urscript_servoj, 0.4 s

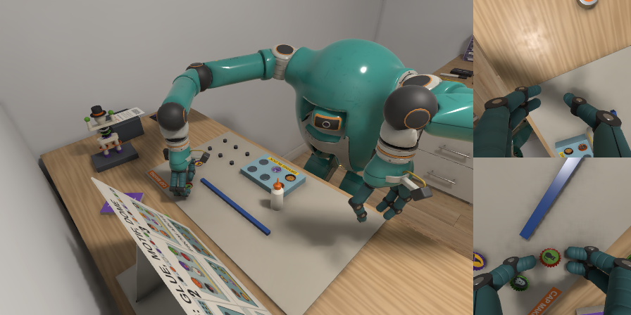R joints 108 48 -70 73 90 -92 10, 610 -133 10, -1 1 -100, 78 63 0, 41, tips 0 -31 130, 12 27 130, -12 27 131. L joints 98 95 -52 117 -73 99 24, 428 319 118, -1 0 -100, 90 -44 -1, 34, tips 0 26 146, 12 -25 146, -12 -25 147. Torso joints 382. Base. Camera 880 442 557, -51 -63 -59, -75 66 -5
servoj([1.8936, 0.8358, -1.2219, 1.2727, 1.5721, -1.6084, 0.1729]) # right
rq_move(173) # right
set_thumb([0.000, -0.031, 0.130]) # right
set_index([0.012, 0.027, 0.130]) # right
set_middle([-0.012, 0.027, 0.131]) # right
servoj([1.7183, 1.6575, -0.9093, 2.0476, -1.2661, 1.7325, 0.4106]) # left
rq_move(186) # left
set_thumb([0.000, 0.026, 0.146]) # left
set_index([0.012, -0.025, 0.146]) # left
set_middle([-0.012, -0.025, 0.147]) # left
set_torso([0.382])
set_base([0.000, 0.000, 0.0000])

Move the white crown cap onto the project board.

servoj([1.9013, 0.8377, -1.2180, 1.2722, 1.5762, -1.6178, 0.1730]) # right
rq_move(169) # right
set_index([0.012, 0.029, 0.130]) # right
set_middle([-0.012, 0.029, 0.130]) # right
rq_move(185) # left
set_thumb([0.000, 0.027, 0.146]) # left
